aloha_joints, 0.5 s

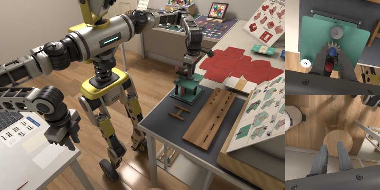R joints 70 92 -69 130 -89 90 8, 301 -358 194, 0 0 -100, -50 87 0, 20. L joints 52 77 -57 125 -99 91 -128, 337 317 146, 0 0 -100, 11 -99 0, 24. Torso joints 444. Base. Camera 763 -420 715, -57 50 -65, 71 70 -8
[0.901, 1.345, -0.998, 2.180, -1.731, 1.585, -2.238, 0.22, 1.224, 1.601, -1.208, 2.264, -1.551, 1.575, 0.144, 0.18, 0.444, 0.000, 0.000, 0.000]

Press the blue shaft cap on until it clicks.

[0.914, 1.347, -0.988, 2.183, -1.715, 1.601, -2.238, 0.00, 1.224, 1.601, -1.208, 2.264, -1.551, 1.575, 0.144, 0.18, 0.444, 0.000, 0.000, 0.000]
